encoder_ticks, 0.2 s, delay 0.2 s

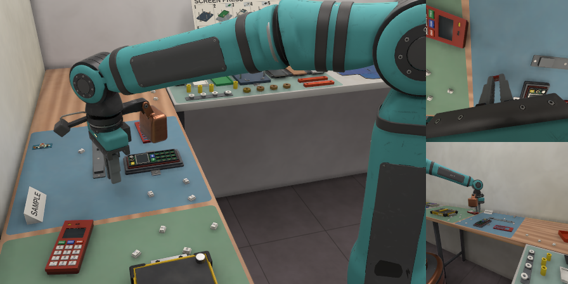R joints 13 -2 110 0 72 123, 612 -125 881, 0 0 -100, 70 -71 0, 12. Camera 267 543 1372, 16 -86 -49, -98 -18 0
2192,2030,3298,2046,2864,3445,12

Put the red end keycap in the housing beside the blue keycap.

2218,2029,3288,2047,2874,3191,9
